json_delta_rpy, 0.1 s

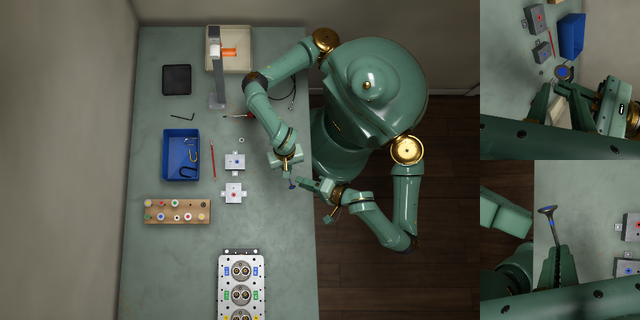R 521 73 222, 2 33 -94, 94 -32 -9, 4. L 510 134 249, 43 -75 -50, 19 -47 86, 28. Base. Camera 801 202 1447, -13 -20 -97, -83 55 0

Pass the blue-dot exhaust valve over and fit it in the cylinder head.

{"right": {"grip": 0.00}, "left": {"position": {"x": 3.4, "y": -6.4, "z": -5.0}, "rotation": {"roll": -0.3, "pitch": 0.0, "yaw": 0.2}}}
